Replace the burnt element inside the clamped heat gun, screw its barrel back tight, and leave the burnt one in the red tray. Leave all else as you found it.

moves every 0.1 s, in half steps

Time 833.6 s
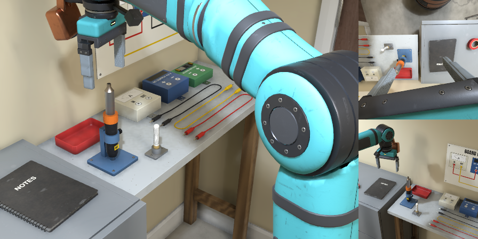C530 R464610480500600500460500408110

R501498497
E506509
E517528
E528546
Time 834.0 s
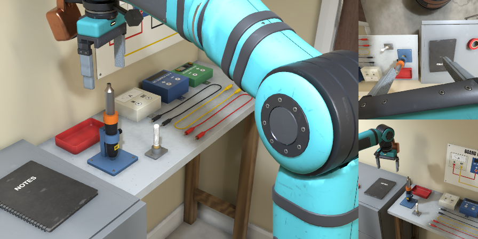C530 R464610480500600500460500408110

E529547
hold
hold
R501496497
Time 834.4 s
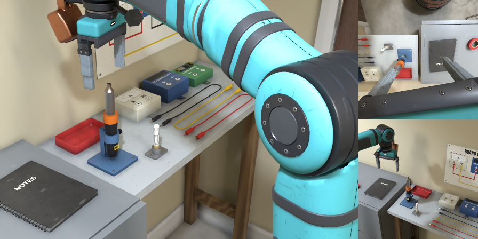C530 R464610480500600500460500408110

hold
hold
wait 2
R500502515500542500460
R497508534500586500460
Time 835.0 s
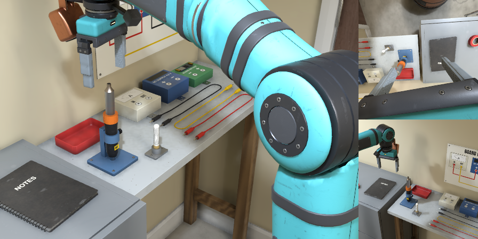C530 R464610481500600500450500414094

R495512549500620500460
R493514553500630500467
R496512552501632499500
R497512553501632498500
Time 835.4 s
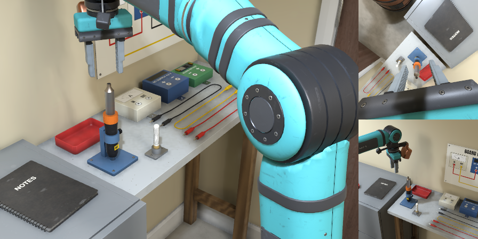C530 R462613491500600499404500472050

R495512554503632499500
R496512554502632500500
R494512554502632500500
R497514554500632500500
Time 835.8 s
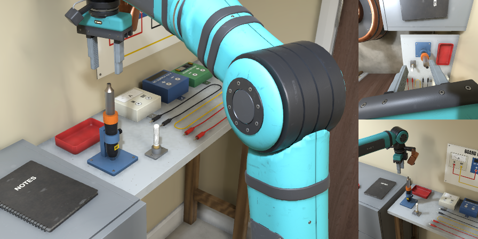C530 R462615500500600500412500547050

R496518552500632500500
R496524548500632500500
R496538541500634500500
R498552532500632500500
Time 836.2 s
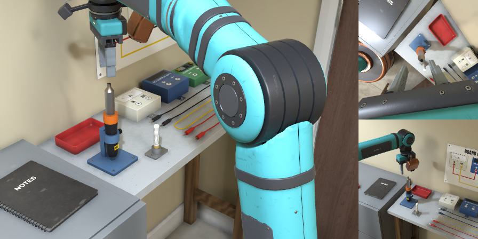C530 R461621509500600500471500596050

R499572519500626500500
R500586508500620498500
R502592500500612498500
R502588498500606500500
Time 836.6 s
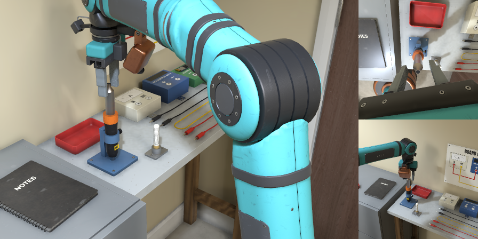C530 R460635511500600500540500592050

R501576497500588500500
R501558497500570500500
R500536497500542500500
hold
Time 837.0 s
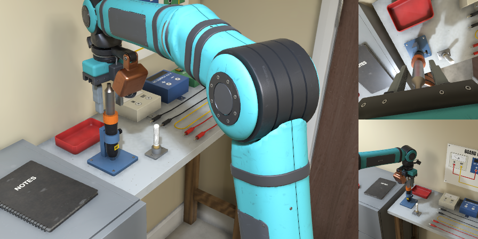C530 R460645511500600499572500570050

hold
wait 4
R501494496
hold
R501494496
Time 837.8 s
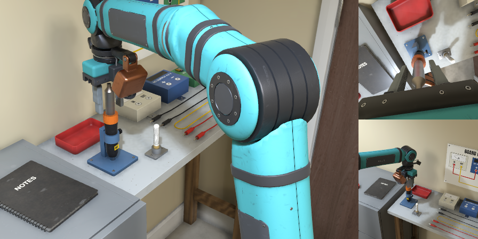C530 R461645510500600499572500569050

hold
hold
R503496497500500500460
R503496497500500500460
R501496499500502500460
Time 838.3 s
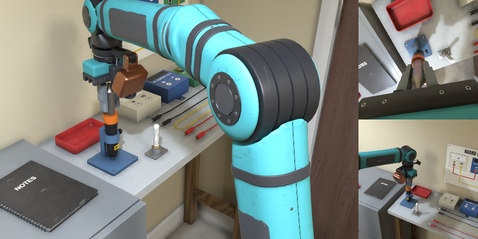C530 R461645510500600499572500569023

R500496497503500500475
hold
R500496497500500500500
R500496497500480500500
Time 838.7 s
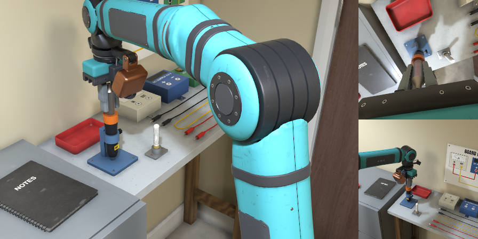C530 R461645510500600500572500569022

R500496497501436501500
R500496497501394501500
R502496496501368502500
R502496496501362502500
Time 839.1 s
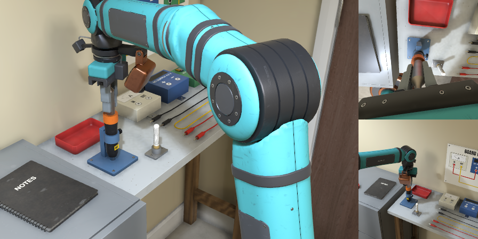C530 R461645510500600500521500598022

R501496497501360502500
R502496496500360502500
R502496496500360502500
R501496496499360502500
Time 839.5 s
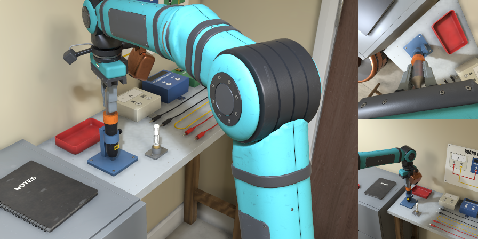C530 R461645510500600500443500582022

R502496497499360502500
R501496496499360502500
R502496496498360501500
R503496496498360501500
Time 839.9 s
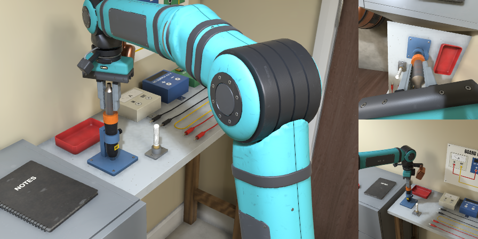C530 R461645510500600500401500513022

R501496496498360500500
R502496496498360500500
R501496496498360500500
R501496496498360499500
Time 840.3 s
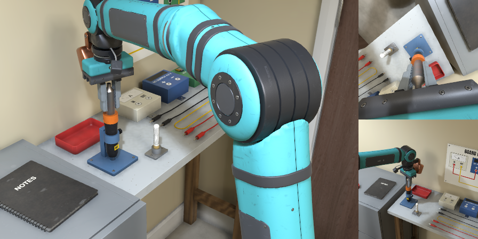C530 R461645510500600500423500436022

R502496497498360499500
R501496496499360499500
R502496496499360498500
R503496497499360498500
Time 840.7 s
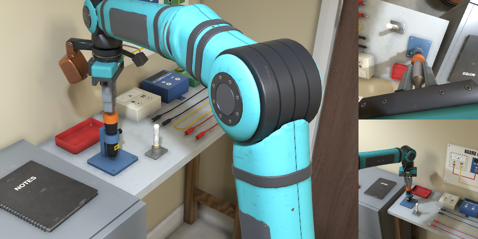C530 R461645510500600500495500400022

R501496496500360498500
R502496496500358498500
R501496496501358498500
R502496496501360498500
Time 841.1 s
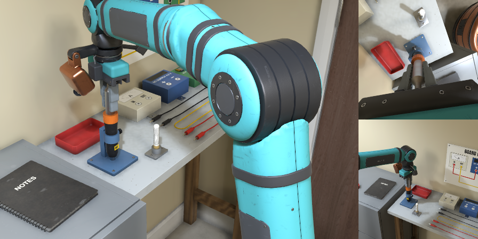C530 R461645510500600500571500429022

R503496497501360498500
R502496496502360499500
R503496496502360499500
R501496496500380500500
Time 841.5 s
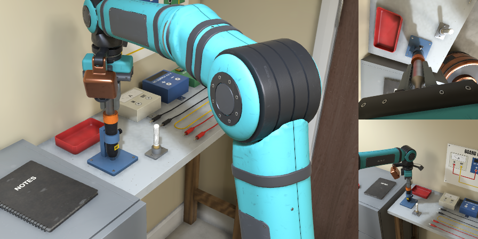C530 R461645510500600500600500503022

R502496496500424500500
hold
hold
hold
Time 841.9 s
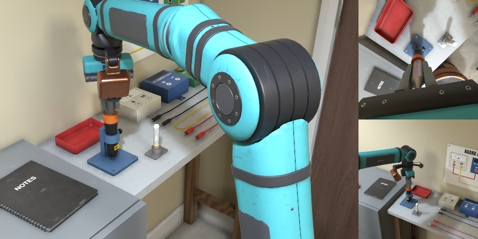C530 R461645510500600500596500527022

hold
R501496498500500500500
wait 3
R501496496500544500511
R503496497501590498500
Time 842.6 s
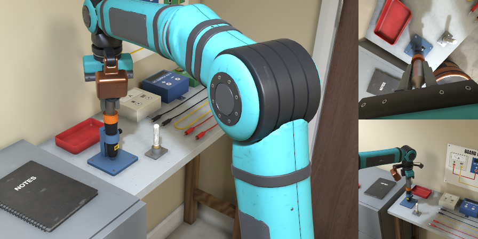C530 R461645510500600500599500515033

R503496497500624498500
R502498496500636500500
R502498498502640500500
R501498497502642499500
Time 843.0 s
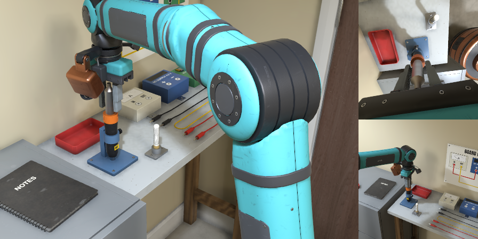C530 R461645510501600500580499440033

R501496497500642500500
R500496497501640501500
R501496498502640501500
R502496496502640501500
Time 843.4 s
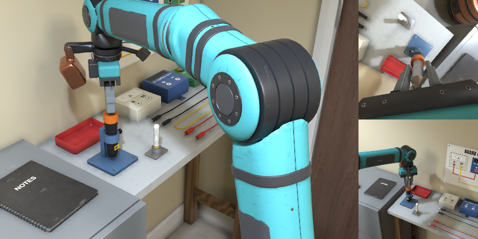C530 R461645510500600500510500400033

R501498496500642500500
R500498498500642500500
R500498498500642500500
R501496497500640500500
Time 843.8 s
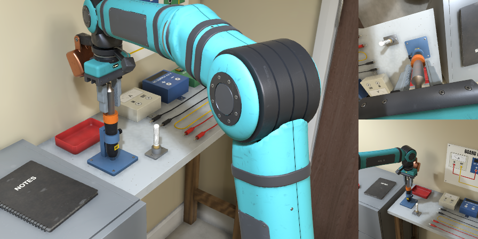C530 R461645510500600499432499426033

R500496497502640499500
R503496497501640499500
R501498498503642499500
R501496498502642501500
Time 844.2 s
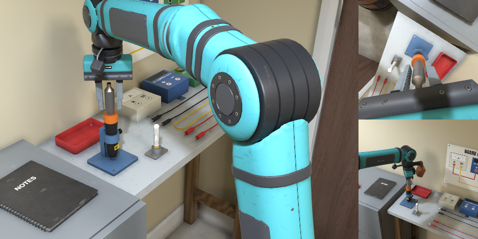C530 R461645510500600500400500500033

R500496498500642500500
R502496498500640500500
R501498497500640500500
R501498497500636500500
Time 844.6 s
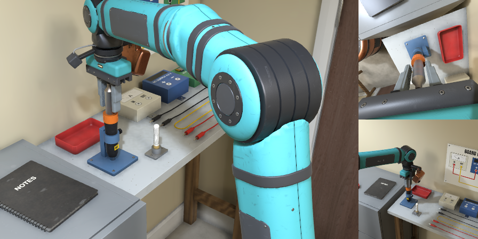C530 R461645510500600500433500574033

R500498497500600500500
hold
R501496498500520500500
hold
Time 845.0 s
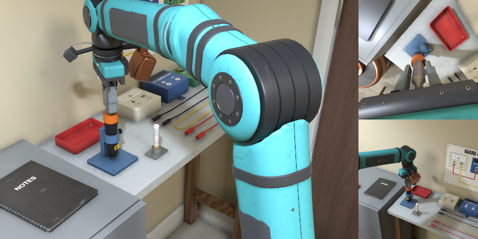C530 R461645510500600500461500592033

R502496496
hold
R502498496500478500467
R501498498500434500500
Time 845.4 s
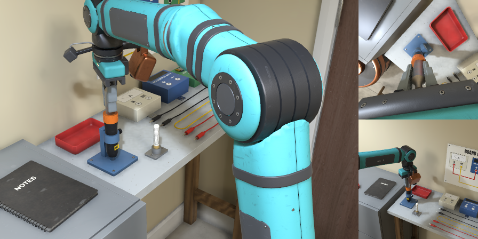C530 R461645510500600500456500590023

R501496498500394500500
R502496497500368500500
R501496496500360500500
R502496496500358500500
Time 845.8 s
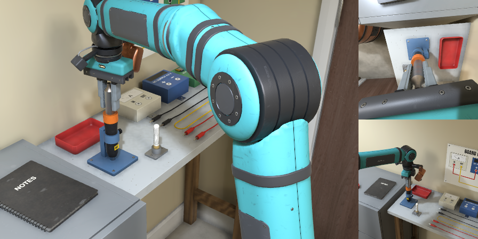C530 R461645510500600500407500536023

R500496496500358500500
R501496496500358500500
R502496496500358500500
R501496496500358500500
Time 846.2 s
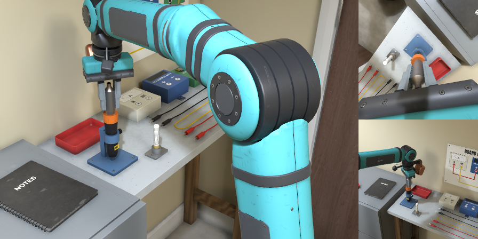C530 R461645510500600500410500455023

R501496496500358500500
R502496497500358500500
R501496496500356500500
R502496496500356500500
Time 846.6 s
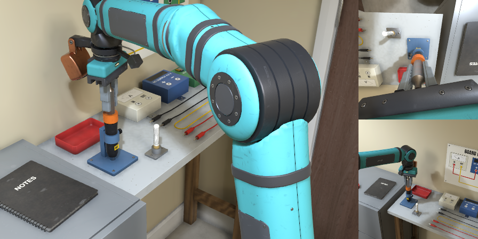C530 R461645510500600500473500404023

R502496495500358500500
R501496496500358500500
R502496496498358500500
R501496496498358500500
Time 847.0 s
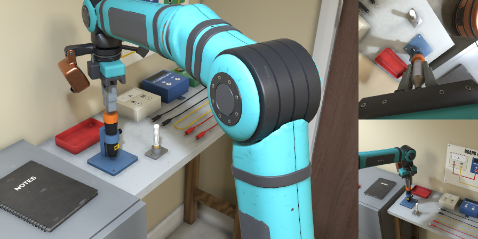C530 R461645510500600500553500415023

R502496496500358500500
R502496497500358500500
R502496496499358498500
R503496496500358500500
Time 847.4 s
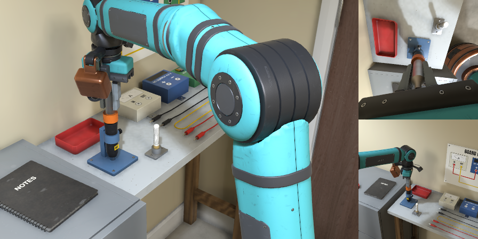C530 R461645510500600500599500483023

R501496496498380501500
R502498496498424500500
hold
hold
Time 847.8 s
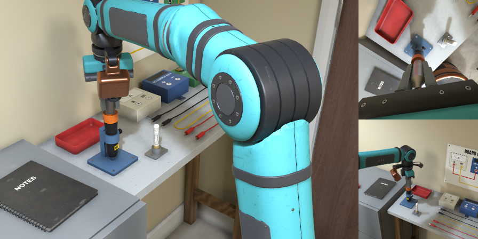C530 R461645510500600500596500526023

hold
hold
R501498496498546499511
R501498496498592499500
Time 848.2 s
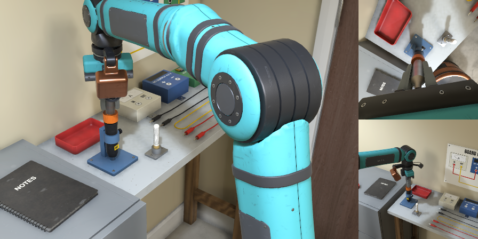C530 R461645510500600500599500515032

R501498496498628500500
R500496498500640500500
R502496498500642500500
R501496497500642500500
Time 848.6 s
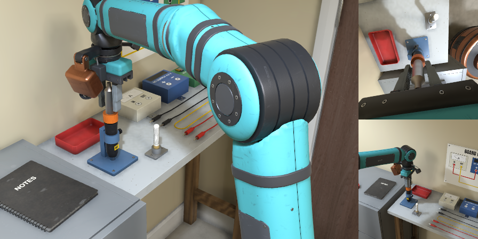C530 R461645510500600500579500438034

R501496497500640500500
R501498499500640500500
R501498498500640500500
R501498498502642501500
